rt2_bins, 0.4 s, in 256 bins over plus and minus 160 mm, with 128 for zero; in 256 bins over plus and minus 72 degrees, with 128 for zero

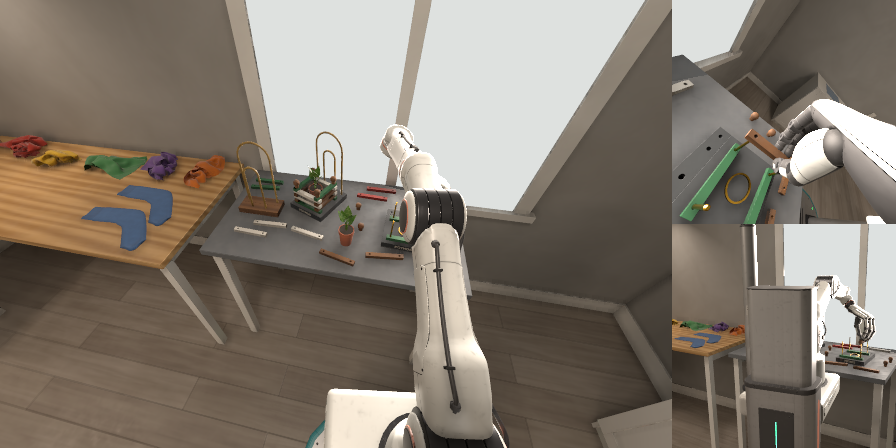R 746 -134 144, -16 -3 -99, -18 -98 5, 12, tips 21 50 176, 30 84 178, 5 83 178, -18 77 172, -39 81 155. Base. Camera 24 160 791, 71 3 -70, 4 -100 0

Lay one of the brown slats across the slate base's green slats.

0 128 128 123 128 128 128 255 128 128 128 128 128 128 128 128 128 128 128 128 128 128 128 128 128 128
